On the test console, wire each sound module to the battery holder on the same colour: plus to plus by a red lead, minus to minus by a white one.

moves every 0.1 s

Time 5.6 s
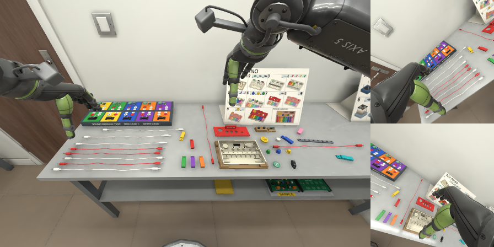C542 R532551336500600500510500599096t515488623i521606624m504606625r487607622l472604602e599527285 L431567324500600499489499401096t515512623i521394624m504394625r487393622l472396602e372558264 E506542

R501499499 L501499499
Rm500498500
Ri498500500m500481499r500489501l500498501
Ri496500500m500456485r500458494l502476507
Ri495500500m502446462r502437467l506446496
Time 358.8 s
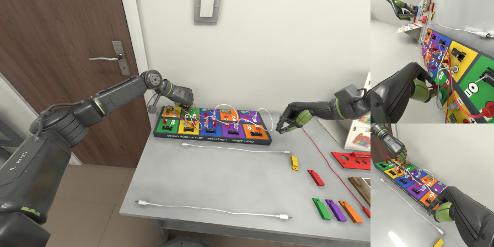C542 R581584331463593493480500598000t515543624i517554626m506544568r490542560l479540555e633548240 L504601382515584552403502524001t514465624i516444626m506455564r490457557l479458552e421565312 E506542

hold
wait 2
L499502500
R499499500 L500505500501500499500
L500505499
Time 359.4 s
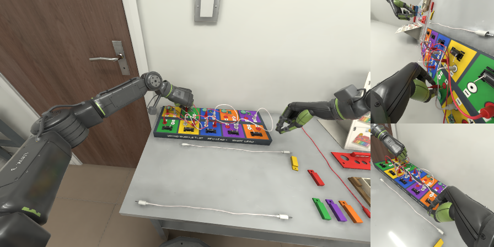C542 R581584331463593493481500598000t515543624i517554626m506544568r490542560l479540555e633548240 L504603382516583553403503525001t514465624i516444626m506455564r490457557l479458552e421565311 E506542

R499499499 L499503499
L499502499500500499500
L499502499
L499501499
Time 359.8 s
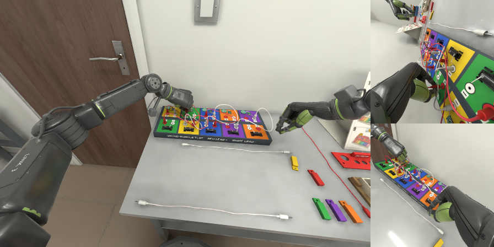C542 R581584331463593493481500598000t515543624i517554626m506544568r490542560l479540555e633548240 L504604382516583553403503525001t514465624i516444626m506455564r490457557l479458552e421567311 E506542

L499501500
hold
hold
hold
hold
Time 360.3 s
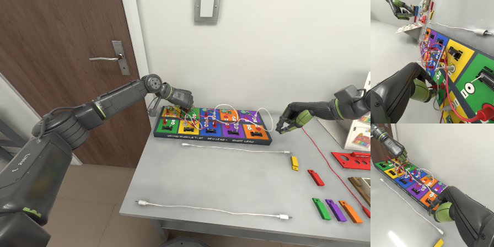C542 R581584331463593493481500598000t515543624i517554626m506544568r490542560l479540555e633548240 L504604382516583553403503525001t514465624i516444626m506455564r490457557l479458552e421567311 E506542

L500500499500498502500t502491498i502509497
L500501498501495503500t502488497i502512496
L500501498501493502500t502488496i502513495m500500499r500500499
L499502499500491500500t502486496i502515495l500500499
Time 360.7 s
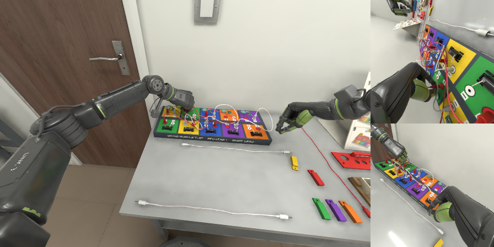C542 R581584331463593493481500598000t515543624i517554626m506544568r490542560l479540555e633548240 L504604382511583555402500519000t514464624i516444626m506455564r490457557l479458552e421565311 E506542

L499503500499491500500t503484494i503517493
L499503500499492500500t503481493i504520492
L499502499500494500500t503478492i504523490
L498502499t504476490i505525488
